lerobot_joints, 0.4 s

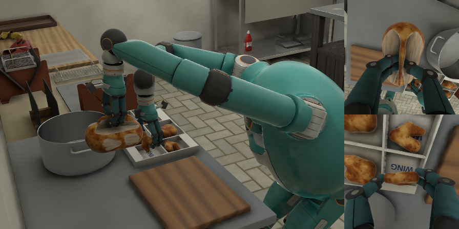R joints 123 56 -78 100 103 -90 -43, 504 -90 68, 0 -1 -100, -41 91 -1, 63, tips 0 -44 145, 12 36 146, -12 37 146. L joints 143 44 -84 49 -74 103 -27, 636 122 260, 14 0 -99, 42 -90 5, 0, tips 0 6 144, 12 -6 146, -12 -9 146. Torso joints 370. Base. Camera 683 1290 804, -17 -89 -42, -97 22 -6
{"right_j1.pos": 123.0, "right_j2.pos": 55.9, "right_j3.pos": -78.4, "right_j4.pos": 99.6, "right_j5.pos": 102.8, "right_j6.pos": -90.4, "right_j7.pos": -43.1, "right_grip.pos": 50, "right_thumb_x.pos": 0.0, "right_thumb_y.pos": -43.6, "right_thumb_z.pos": 145.0, "right_index_x.pos": 11.5, "right_index_y.pos": 36.0, "right_index_z.pos": 146.1, "right_middle_x.pos": -11.5, "right_middle_y.pos": 36.5, "right_middle_z.pos": 146.0, "left_j1.pos": 143.1, "left_j2.pos": 43.9, "left_j3.pos": -84.3, "left_j4.pos": 49.3, "left_j5.pos": -74.3, "left_j6.pos": 103.4, "left_j7.pos": -27.2, "left_grip.pos": 0, "left_thumb_x.pos": 0.0, "left_thumb_y.pos": 6.2, "left_thumb_z.pos": 144.2, "left_index_x.pos": 11.5, "left_index_y.pos": -6.3, "left_index_z.pos": 145.6, "left_middle_x.pos": -11.5, "left_middle_y.pos": -8.9, "left_middle_z.pos": 146.4, "t1.pos": 370.3, "forward.pos": 0.0, "left.pos": 0.0, "turn_left.pos": 0.0}

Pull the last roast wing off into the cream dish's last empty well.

{"right_j1.pos": 121.0, "right_j2.pos": 55.7, "right_j3.pos": -79.0, "right_j4.pos": 100.8, "right_j5.pos": 100.9, "right_j6.pos": -88.7, "right_j7.pos": -42.4, "right_grip.pos": 38, "right_thumb_x.pos": 0.0, "right_thumb_y.pos": -10.6, "right_thumb_z.pos": 137.4, "right_index_x.pos": 11.5, "right_index_y.pos": 8.9, "right_index_z.pos": 139.1, "right_middle_x.pos": -11.5, "right_middle_y.pos": 8.6, "right_middle_z.pos": 139.0, "left_j1.pos": 143.3, "left_j2.pos": 43.9, "left_j3.pos": -84.3, "left_j4.pos": 49.2, "left_j5.pos": -74.2, "left_j6.pos": 103.6, "left_j7.pos": -27.2, "left_grip.pos": 0, "left_thumb_x.pos": 0.0, "left_thumb_y.pos": -20.2, "left_thumb_z.pos": 127.1, "left_index_x.pos": 11.5, "left_index_y.pos": 16.3, "left_index_z.pos": 132.7, "left_middle_x.pos": -11.5, "left_middle_y.pos": 14.0, "left_middle_z.pos": 134.2, "t1.pos": 370.5, "forward.pos": -0.1, "left.pos": 0.0, "turn_left.pos": 0.0}
